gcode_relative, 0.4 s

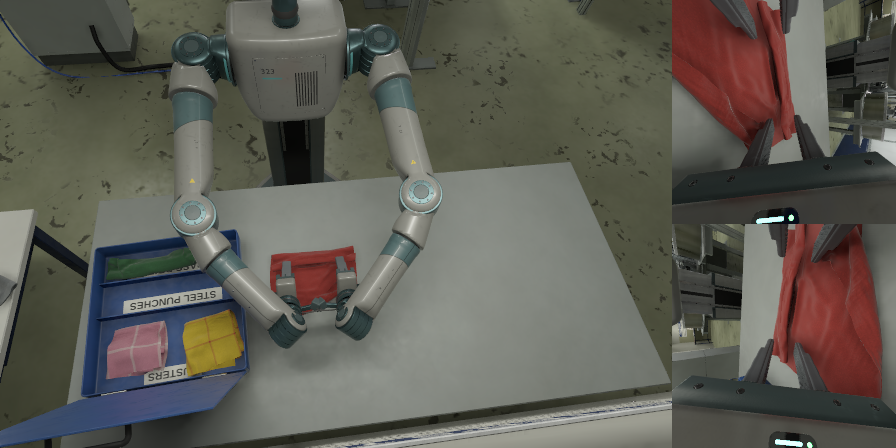R 558 -56 917, -77 0 -64, 64 0 -77, 38. L 558 97 918, -77 -1 -64, -64 0 77, 38. Base. Camera 980 -5 2045, -45 8 -89, 11 99 4

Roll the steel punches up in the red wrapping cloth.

T1 G91 G1 X0.5 Y-0.1 Z0.6
T2 G91 G1 X0.2 Y-0.1 Z0.5
